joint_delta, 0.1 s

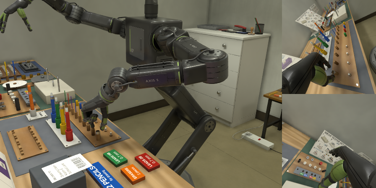R joints 106 37 -72 74 -108 90 -146, 605 -231 356, 0 0 -100, 100 0 0, 96, tips 15 -12 123, 21 106 124, 4 106 125, -13 107 122, -28 104 102. L joints 58 83 -70 116 97 -46 -26, 400 300 60, 1 0 -100, -62 79 -1, 14, tips 16 -27 125, 15 -67 126, 6 -44 74, -10 -40 66, -21 -39 59. Torso joints 378. Base. Camera 629 1128 505, -41 -84 -36, -90 44 0

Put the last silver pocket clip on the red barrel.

R500500500500500500500500 L494496497495496506497499t500500500i499500500m500500500r500500500l500500500 B500500500
